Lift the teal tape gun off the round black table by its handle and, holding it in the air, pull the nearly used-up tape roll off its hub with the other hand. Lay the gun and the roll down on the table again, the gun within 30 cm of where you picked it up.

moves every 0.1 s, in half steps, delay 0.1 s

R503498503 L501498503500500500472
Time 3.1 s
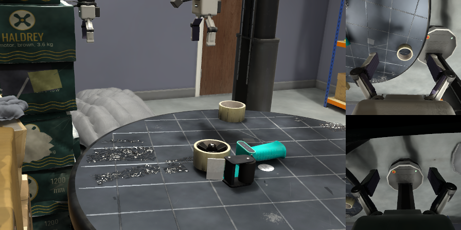C518 R422552628500600500464500593096e467450672 L526539546500600500464500593096e565418533

L493514484495502509500
L481538454487502523500
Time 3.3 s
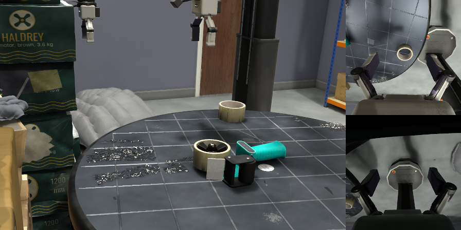C518 R422552628500600500464500593096e467450672 L525540545499600499464500593080e565418533

L473556425483504534500
L471560409485504539500
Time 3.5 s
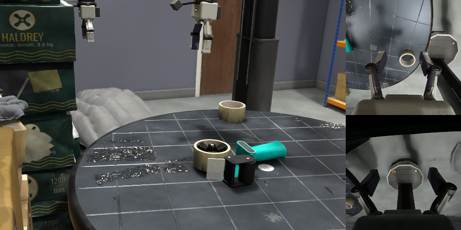C518 R422552628500600500464500593096e467450672 L522545538489599494465502594068e566422532

L478556401492502538500
L489550395498498533500
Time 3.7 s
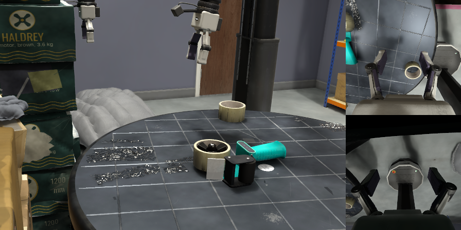C518 R422552628500600500464500593096e467450672 L520551529476597491466501594068e567428530

L508538391505492526500
L522526388510486519500
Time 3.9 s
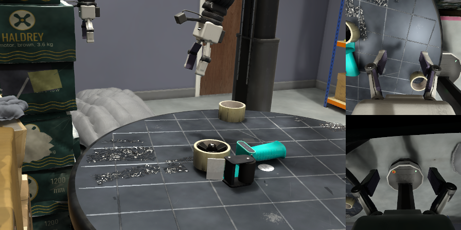C518 R422552628500600500464500593096e467450672 L520556519468594491464496593068e568432530

L532512390511486515500
L539500393512488509500
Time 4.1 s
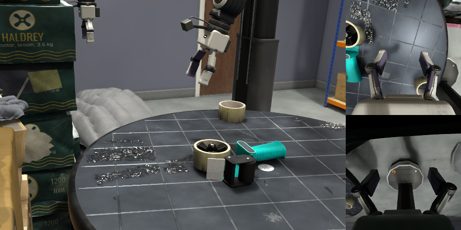C518 R422552628500600500464500593096e467450672 L522558508463593494460490591068e570436529

L552490400511494500500
L563482404508502490500
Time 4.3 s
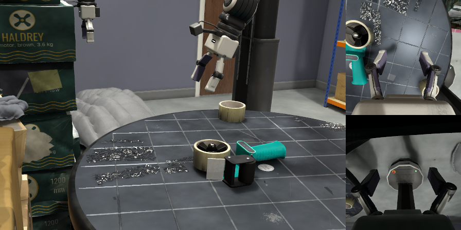C518 R422552628500600500464500593096e467450672 L527558498462593497458486590068e573438529

L574478413505506481500
L584474421502508473500
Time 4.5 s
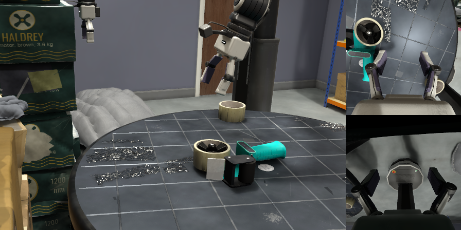C518 R422552628500600500464500593096e467450672 L533557489467594500459486590068e574440528

L589472429500506466500
L588470438499504463500
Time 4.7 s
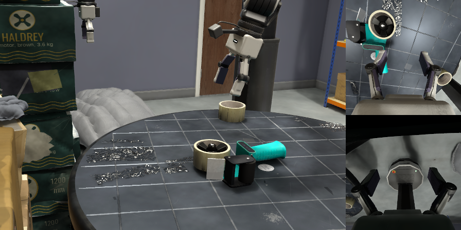C518 R422552628500600500464500593096e467450672 L542555482477597502460489591068e575441528

L575470450497500463500
L557472464496496466500
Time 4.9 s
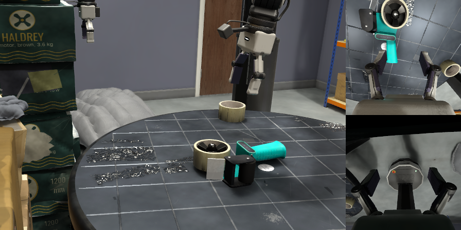C518 R422552628500600500464500593096e467450672 L550552476488599502459494591068e575441528

L534478479495496474500
L516486491
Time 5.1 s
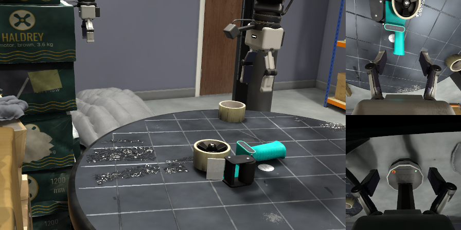C518 R422552628500600500464500593096e467450672 L554550473498600500457499590068e574441528

L506494502
hold
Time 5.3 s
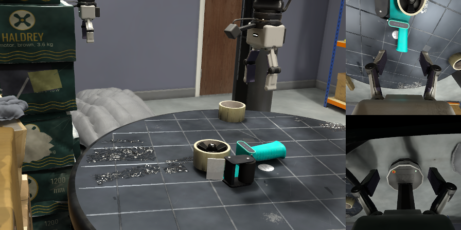C518 R422553628500600500464500593096e467450672 L555550473500600500457500590068e573441528

hold
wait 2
L502494507
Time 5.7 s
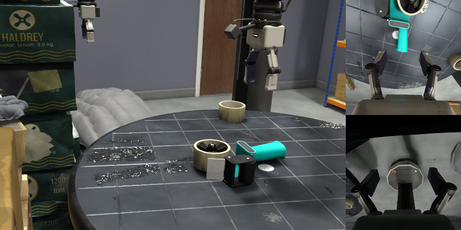C518 R422552628500600500464500593096e467450672 L555550473500600500457500590068e573441528

L500492511
L502492511
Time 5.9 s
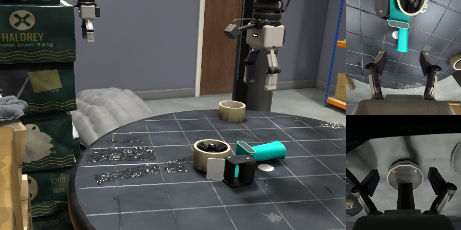C518 R422552628500600500464500593096e467450672 L554550473500600500458500591068e574441528

hold
hold
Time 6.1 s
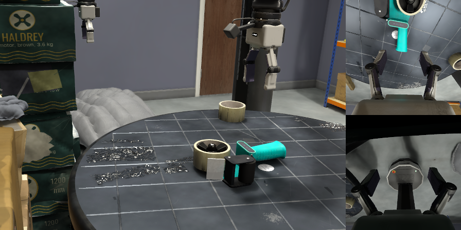C518 R422552628500600500464500593096e467450672 L554550474500600500458500591068e574440528

hold
hold
R503504503e500518500 L502500505e489512500
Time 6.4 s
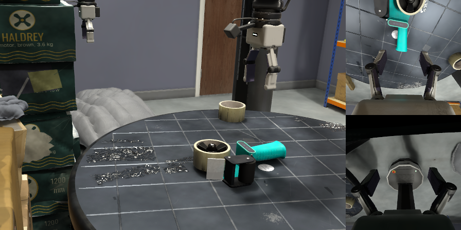C518 R422552628500600500464500593096e467450672 L554550474500600500457500591068e574440528

R503518503e500530500 L502514505e489524500
R502534505e499548502 L502532505e489540500
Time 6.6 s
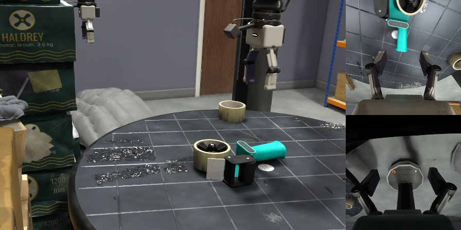C518 R422554628500600500464500593096e467451672 L554551474500600500457500590068e574441528

R500550504e499562502 L502548505e485554501
R501554503e499568502 L502552505e482558502
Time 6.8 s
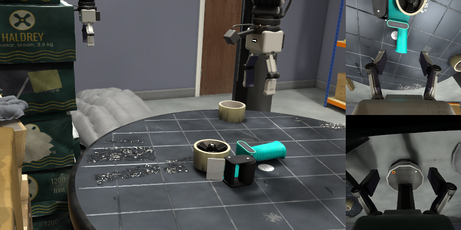C518 R422559628500600500464500593096e467456672 L554556474500600500458500591068e573446528

R501550503e501564503 L502548505e485556501
R503544503e500556500 L502540505e489550500
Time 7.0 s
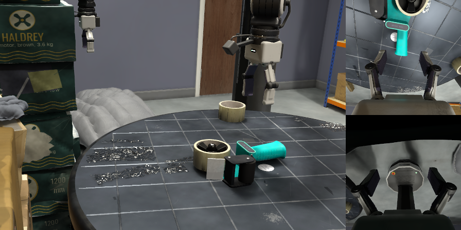C518 R422564628500600500464500593096e467461672 L554561474500600500457500591068e573451528

R503540503e500552500 L502536505e491548501
R503538503e500552500 L502536505e491548501
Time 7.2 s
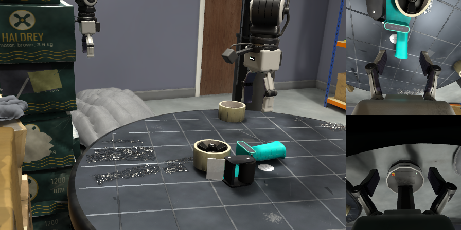C518 R422568628500600500464500593096e467466672 L554565474500600500457500591068e573455528

R503538503e500552500 L502536505e493548502
R503542503e500554500 L502538505e491550501
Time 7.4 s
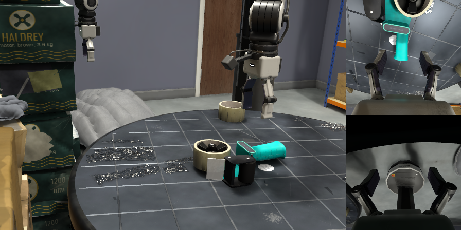C518 R422572628500600500464500593096e467470672 L554569474500600500457500591068e573459528

R503540503e500552500 L502536505e491548501
R503536503e500548500 L502534505e493546502
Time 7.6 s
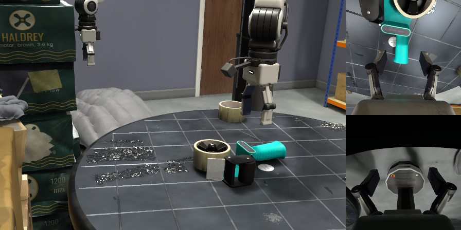C518 R422576628500600500464500593096e467474672 L554573474500600500457500591068e573463528

R503526503e501536498 L502524505e502538501
R503512503 Le504526501
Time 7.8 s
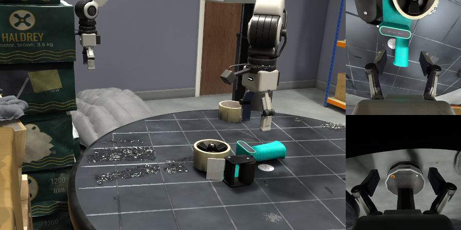C518 R422580628500600500464500593096e467477672 L554577474500600500458500591068e573467528

hold
hold
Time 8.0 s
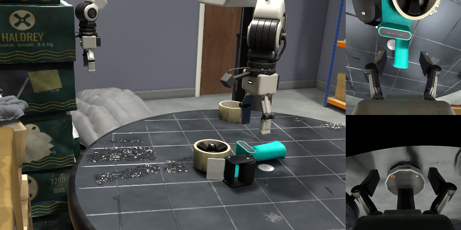C518 R422580628500600500464500593096e467477672 L555577474499600500457500591068e574467528

hold
hold
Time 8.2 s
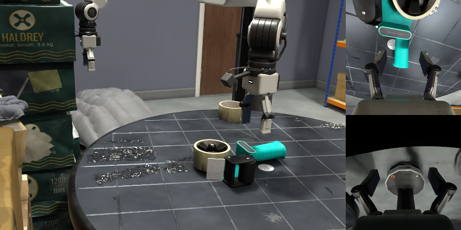C518 R422580628500600500464500593096e467477672 L555577474499600500457500590068e574467528

L500500504
L501518503
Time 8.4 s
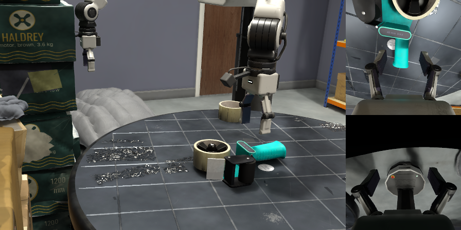C518 R422580628500600500464500593096e467477672 L554577474500600500457500590068e574468528

L501538503500498500500
L500560500
